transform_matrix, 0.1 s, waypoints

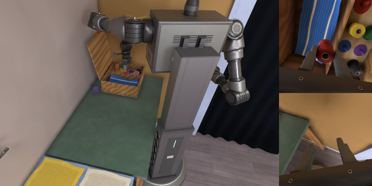R 340 -248 188, 68 13 -72, 20 -98 2, 50. L 449 262 178, 0 0 -100, 95 -32 0, 36. Base. Camera -757 387 969, 74 -16 -65, -16 -99 6
right matrix: 0.700 0.202 0.685 0.340 0.156 -0.979 0.130 -0.248 0.697 0.016 -0.717 0.188; gripper: 0.050
left matrix: 0.324 0.946 0.001 0.449 0.946 -0.324 -0.002 0.262 -0.001 0.001 -1.000 0.178; gripper: 0.036
base: 0.000 0.000 0.000

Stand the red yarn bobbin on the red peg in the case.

right matrix: 0.700 0.202 0.685 0.340 0.156 -0.979 0.129 -0.248 0.697 0.016 -0.717 0.188
left matrix: 0.370 0.929 0.003 0.517 0.929 -0.370 -0.003 0.313 -0.002 0.004 -1.000 0.178; gripper: 0.027
